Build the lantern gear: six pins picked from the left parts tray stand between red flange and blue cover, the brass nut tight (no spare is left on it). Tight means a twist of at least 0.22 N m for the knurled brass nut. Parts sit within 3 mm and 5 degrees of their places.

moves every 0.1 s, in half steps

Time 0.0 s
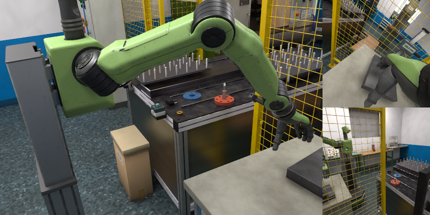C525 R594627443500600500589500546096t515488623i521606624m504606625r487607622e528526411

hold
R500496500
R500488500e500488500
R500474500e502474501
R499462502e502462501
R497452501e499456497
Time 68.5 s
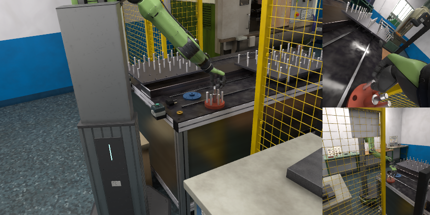C525 R574657650507600499596494526020t514528625i524563625m506565626r490541562e525579580

R492404502500516488500
R470406516499510490500r500500503
R446424532498500496500
R420450550498478503500
R399476564496458507500
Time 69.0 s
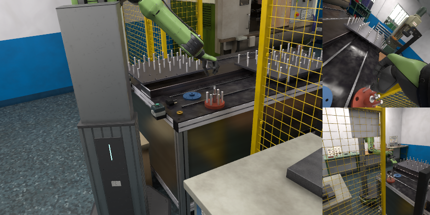C525 R561637657511599499595490530024t515527625i524567626m506566626r490540566e529575577

R389492569496446509500
R385498571497442508500
R383502570497440505500
R382502572498442503500
R382502572499444502500
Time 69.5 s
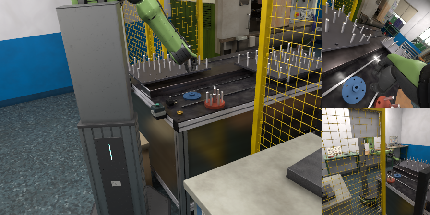C525 R532636675507600500568496574024t515527625i524567626m506566626r490540566e517585582

R382502572499448502500
R381502570498450499500
R382502569498452499500
R382502569501454498500
R382502569501456498500
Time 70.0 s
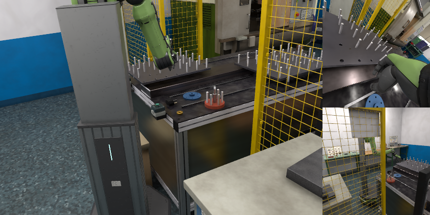C525 R502637694507600502530496595024t515527625i524567626m506566626r490540566e495594594

R383500570499458497500
R382500569498458499500
R381500570500460500500
R382500569501462498500
R384500568501462498500
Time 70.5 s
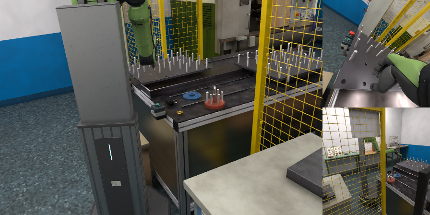C525 R472637712508600504494497600024t515527625i524567626m506566626r490540566e474594611

R384500568500464500500
R389500564500468500500
R399504556500474500500
R425522542502482501500
R448538528502490501500
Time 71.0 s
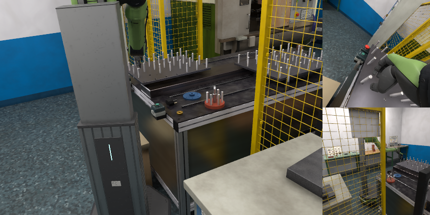C525 R448640726507600506470497595024t515527625i524567626m506566626r490540566e460585628

R475548513
R491544503
R498530499
hold
hold
hold
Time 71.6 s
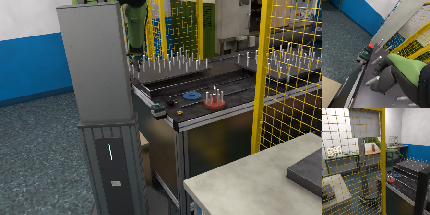C525 R446647728507600506470496595024t515527625i524567626m506566626r490540566e459583632

Rt500506500i500495500m500495500
Ri500494500m500494500
Rt500506500i500494500m500494500
Rt500506500i500494500m500494500
Rt500505500i500494500m500494500
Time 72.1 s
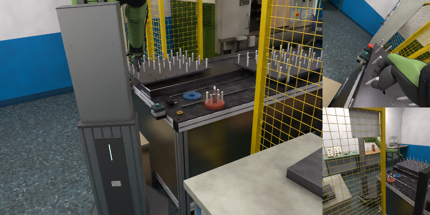C525 R446647728507600506470496595011t515534625i524560626m506559626r490540566e459583632

Ri499494500m500498500
Rt500500499i499494500m500499499
Rt500505498i499498499m500496498
Rt500507498m500494498r500500498
Rt500508498r500500497
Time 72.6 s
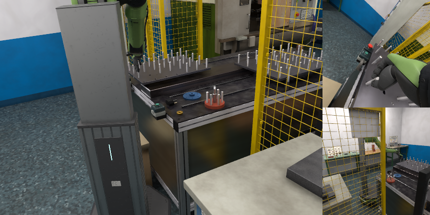C525 R446647728507600506470496595006t515535625i523554625m507558626r490540565e459583632

R500496500r500500497
R500478500r500500497
R503460499t500506499r500501498
R510452492
R524456482500504500500
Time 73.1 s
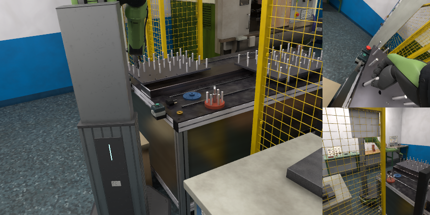C525 R447640727507600506470496595006t516535625i523555625m507558627r490541561e459584630

R546472470500510500500
R566488457500516500500
R584498444498522499500
R592500438500526500500
R596500436500528500500
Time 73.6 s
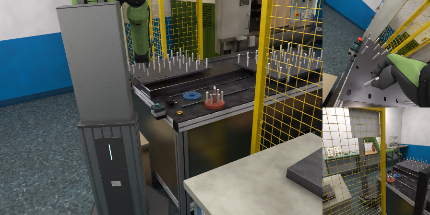C525 R466637714508600505488496599006t516535625i523555625m507558627r490541561e467592616

R596500436498528499500
R598500437498528499500
R598500437500530500500
R601500436500532500500
R599500435500532500500
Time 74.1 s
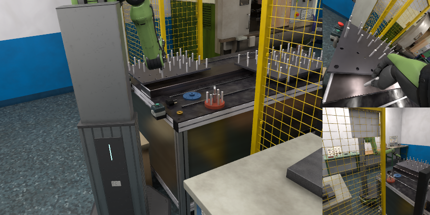C525 R489637699509600503512496599006t516535625i523555625m507558627r490541561e483596600

R599500435498532499500
R598498437498534499500
R598498437500534500500t499506498i500499500r500500499
R598500437501536498500
R599500435501536498500
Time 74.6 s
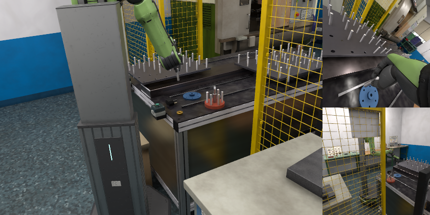C525 R517637680509600500545496589006t516535625i524555626m507558627r490541560e503592585

R598498437499538497500
R596498436499538497500
R596498436499540497500
R593498437500540496500
R593498437502538494500
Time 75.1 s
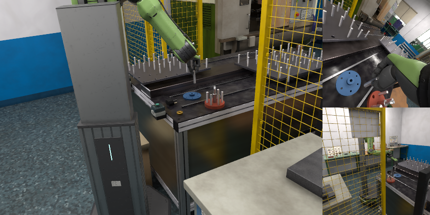C525 R539637665511599497570495571006t516535625i524555626m507558627r490541560e521581575

R590506439502536494500
R585516443503532495500
R571536453501518498500
R556554465
R537568476498496503500
